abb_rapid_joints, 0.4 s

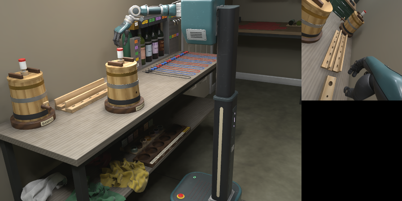R joints 82 42 -82 87 95 -54 -33, 621 -74 267, 16 -3 -99, 33 94 3, 34, tips 15 22 125, 24 71 126, 6 71 126, -10 40 66, -22 39 60. Torso joints 845. Base. Camera -561 1559 676, 48 -79 -37, -86 -50 -4
MoveAbsJ [81.8,42.2,-81.8,87.3,94.9,-54.4,-32.9], vmax, fine, tool0;
g_MoveTo 33.9;
Set_thumb [15.4,22.3,124.6];
Set_index [23.8,71.1,125.6];
Set_middle [6.2,71.4,125.6];
Set_ring [-9.9,40.1,66.4];
Set_little [-21.6,39.1,59.9];
Set_torso [845.0];
Set_base [0.0,0.0,0.0];

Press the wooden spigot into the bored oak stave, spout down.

MoveAbsJ [73.1,39.1,-79.4,69.5,105.2,-55.5,-64.8], vmax, fine, tool0;
Set_thumb [15.5,22.0,124.7];
Set_index [23.7,71.0,125.7];
Set_ring [-9.9,40.1,66.5];
Set_little [-21.4,39.1,60.0];
Set_torso [843.5];
Set_base [0.0,0.1,0.0];
